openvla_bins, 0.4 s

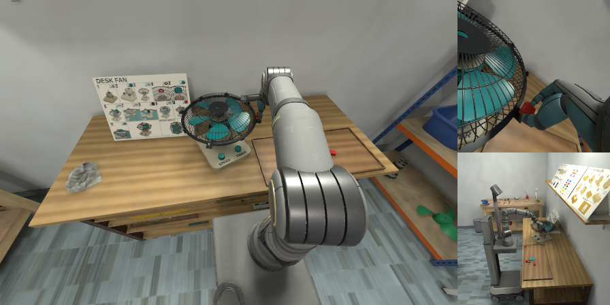R 123 -152 599, 0 60 80, 15 -79 60, 9, tips 14 24 104, 13 54 105, 5 38 53. Base. Head -9 53. Camera 607, 0 -61 -79

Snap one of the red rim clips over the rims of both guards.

128 131 132 128 128 128 0 128 128 128 128 128 128 128 128 128 128 128 128 128 128
